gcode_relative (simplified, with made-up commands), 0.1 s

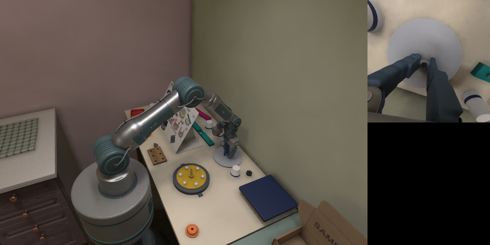R 632 233 20, 0 0 -100, -40 92 0, 19. Base. Camera 216 -713 1022, 13 78 -61, 99 -16 0

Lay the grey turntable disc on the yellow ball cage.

G91 G1 X0.2 Y0.5 Z5.9 A0.0 B0.0 C0.0 S0.0
